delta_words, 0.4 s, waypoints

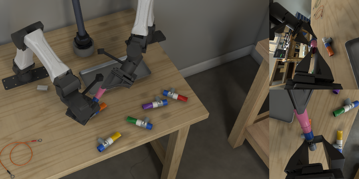R -110 1246 897, 31 93 22, 80 -12 -59, 45. L -78 1218 973, -51 37 -78, -10 87 48, 11. Camera 2139, 3 78 62, 100 -4 0

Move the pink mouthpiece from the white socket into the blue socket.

R right 4 up 4 away 4 tipaway 0 close 5 L left 2 near 6 tipnear 1 tipright 1 close 4
